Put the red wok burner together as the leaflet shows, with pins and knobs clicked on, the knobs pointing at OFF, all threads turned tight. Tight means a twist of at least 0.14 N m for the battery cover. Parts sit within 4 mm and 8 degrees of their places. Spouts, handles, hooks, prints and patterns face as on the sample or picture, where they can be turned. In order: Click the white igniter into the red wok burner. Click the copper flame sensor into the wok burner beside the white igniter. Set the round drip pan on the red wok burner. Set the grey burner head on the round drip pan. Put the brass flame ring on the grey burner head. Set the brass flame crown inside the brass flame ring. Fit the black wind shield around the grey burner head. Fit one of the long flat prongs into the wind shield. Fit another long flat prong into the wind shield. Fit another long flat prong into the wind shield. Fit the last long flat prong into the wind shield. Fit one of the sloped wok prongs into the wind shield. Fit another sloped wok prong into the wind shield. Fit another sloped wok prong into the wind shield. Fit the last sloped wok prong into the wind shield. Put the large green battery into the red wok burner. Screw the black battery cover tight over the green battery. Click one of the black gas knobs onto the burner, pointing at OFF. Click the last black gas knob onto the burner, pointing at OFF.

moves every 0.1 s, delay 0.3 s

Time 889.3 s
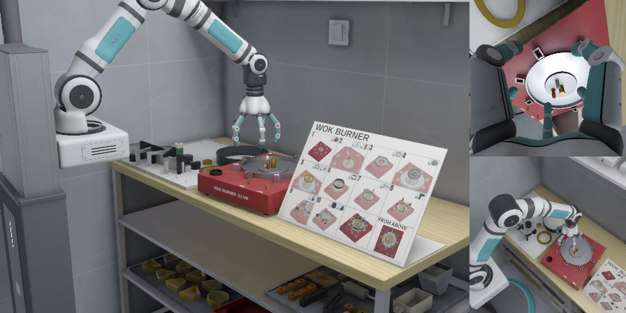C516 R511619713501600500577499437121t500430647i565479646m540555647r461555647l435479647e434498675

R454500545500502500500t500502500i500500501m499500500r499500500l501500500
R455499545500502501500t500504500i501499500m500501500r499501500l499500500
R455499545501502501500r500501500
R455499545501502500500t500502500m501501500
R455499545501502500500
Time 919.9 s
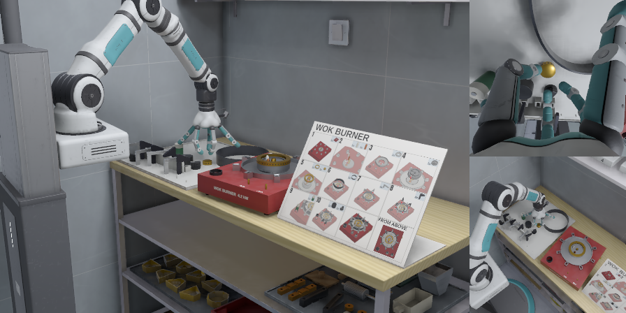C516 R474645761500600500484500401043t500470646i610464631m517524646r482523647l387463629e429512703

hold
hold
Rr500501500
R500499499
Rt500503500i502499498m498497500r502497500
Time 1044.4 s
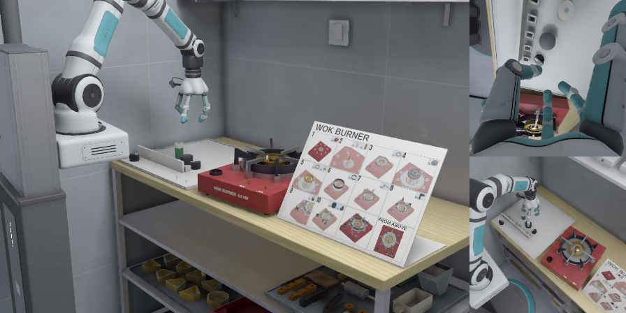C516 R459611764500600499600500504041t500471646i611464631m517523646r483523646l388463630e413496692

R485537518
R493532507
R498524502
R500513500
hold
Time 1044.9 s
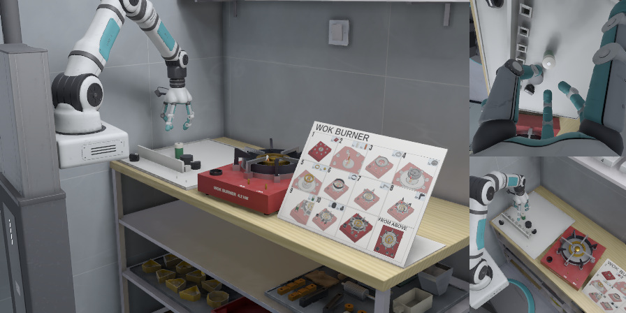C516 R446627782500600499600500505041t500471646i611464631m517523646r483523646l388463630e412506706

hold
hold
hold
R500499498
R500499497
hold
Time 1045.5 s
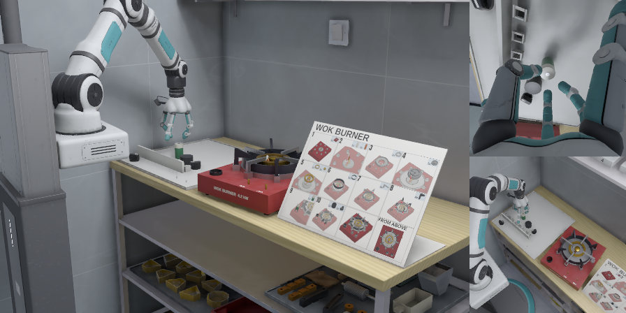C516 R446632782500600500600500505041t500471646i611464631m517523646r483523646l388463630e413507708

R500498498
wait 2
R500504499
R500510499
R500514499
R500515499
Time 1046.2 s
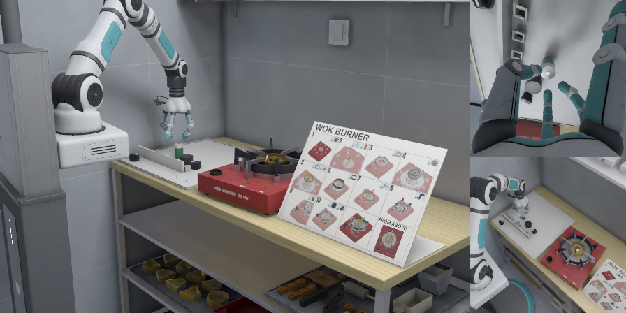C516 R446632782500600500600500505041t500471646i611464631m517523646r483523646l388463630e413507708

R500514498
R500510498
R499505498
hold
hold
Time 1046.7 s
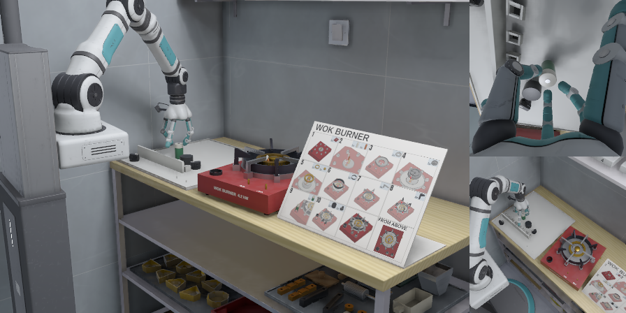C516 R446640782500600500600500505041t500471646i611464631m517523646r483523646l388463630e415511711

hold
Rt500503500i502500498m498498500r502498500
R500499499t500504500m497497500r502497500
Rt500504500m497496500
Rt500504500i502499498m497496500r502497500
Rt500504500m497496500r503497500
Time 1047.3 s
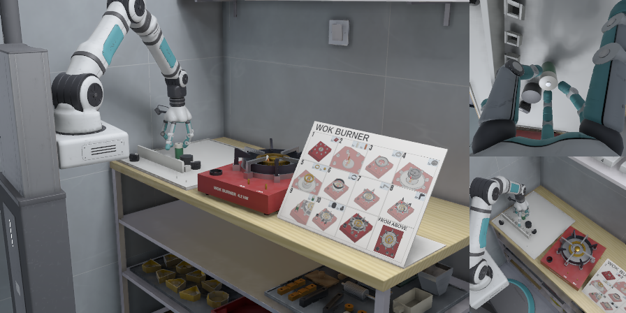C516 R446641782500600500600500505037t500474646i611464631m515521646r484522646l388463630e415511711

Rt500504500m497496500r503497500
Rt500499500m501500500r503496500
Rt500503498m498497498r501498499
R500499499t500509496i499500500m495493496r504495497l502501501
Rt500513494i496501504m493491495r505494495l505502505
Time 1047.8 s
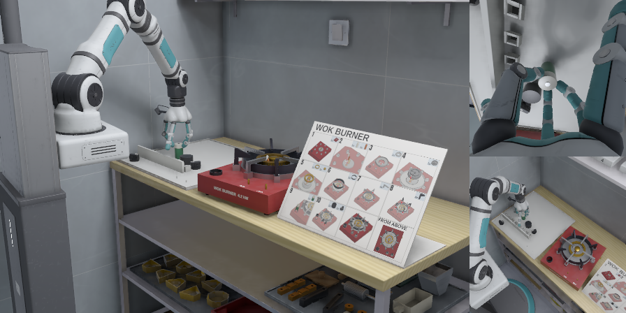C516 R446641782500600500600500505030t500477647i611464631m513518647r487518647l388463630e415511711

Rt500511495i493502506r505493496l506502505
Ri494502505l506502505
Ri494502505l506502505
Rl506502505
Ri497501502l506502504
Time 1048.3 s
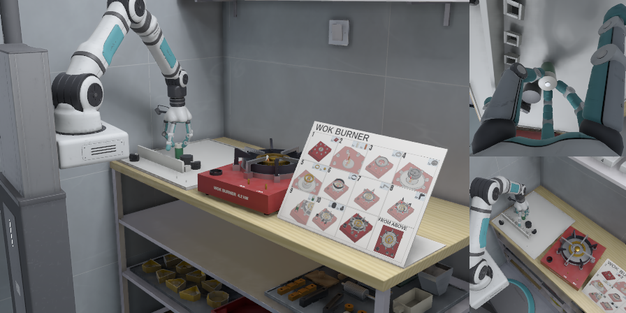C516 R446641782500600500600500505028t500478646i605466636m513518647r487518646l393465635e415511711

R500494499l506502504
R500486498
R500475497i497501502l505502503
R501465495
R504457488t500512495i496501502m494490495r505492496l504501502
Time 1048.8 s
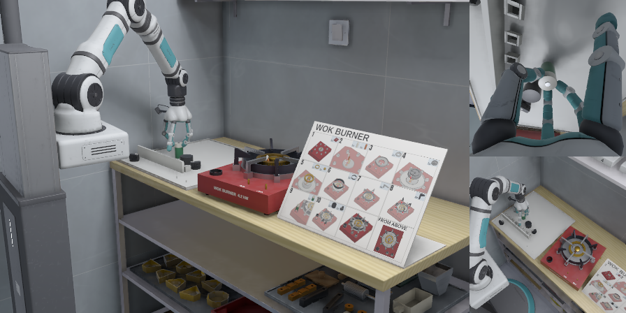C516 R446640782500600500600500505028t500478646i600467640m513518647r487518646l401468640e415511711

R508451479t500513494m493489494r506491495l503501501
R512454467t500515492i498501501m492488493r507490494l503501501
R516464456i496501502l503501501
R520477447500500500500t500514492i496502502l504501502
R522489443
